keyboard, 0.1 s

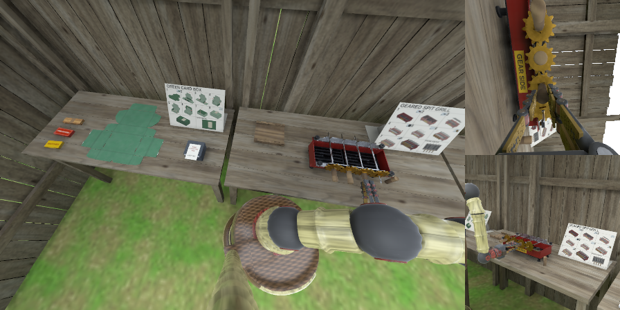R 706 803 248, 19 -2 98, 0 -100 -2, 24. Base. Camera 923, 0 88 47, 100 0 0

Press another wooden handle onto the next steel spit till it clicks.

> x23
